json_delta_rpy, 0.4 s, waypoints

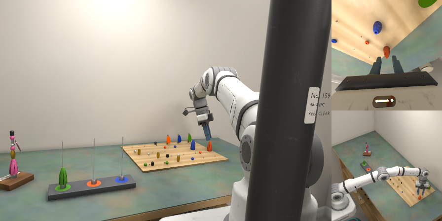R 730 -275 80, -21 -25 -95, 77 -63 -1, 31. Base. Camera -245 342 376, 92 -36 -15, -35 -93 6

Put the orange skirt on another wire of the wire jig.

{"arm": {"position": {"x": -0.8, "y": -1.4, "z": -28.6}, "rotation": {"roll": -0.2, "pitch": -0.5, "yaw": 0.0}}, "base": {"forward": 0.2, "left": 0.0, "turn_left": 0.0}}
